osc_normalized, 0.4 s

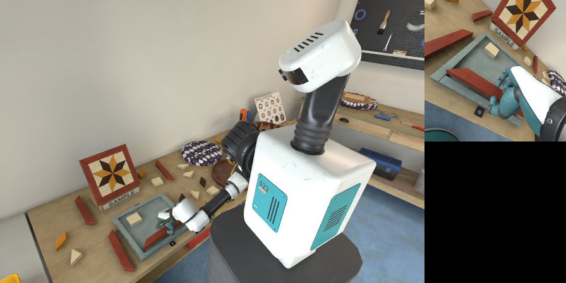R 162 -423 47, 0 0 -100, 27 -96 0, 14, tips 17 27 106, 17 67 108, 7 45 63, -10 43 56, -22 42 51. Base. Camera 381 241 884, -47 -74 -48, -86 50 7

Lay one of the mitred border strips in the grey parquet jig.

[-0.007, -0.016, -0.114, 0.014, -0.101, 0.007, 1.00, 0.000, 0.000, 0.000, 0.000, 0.000, 0.000, 0.000, 0.000, 0.000, 0.000, 0.000, 0.000, 0.000, 0.000, 0.000, 0.000, 0.000, 0.000]
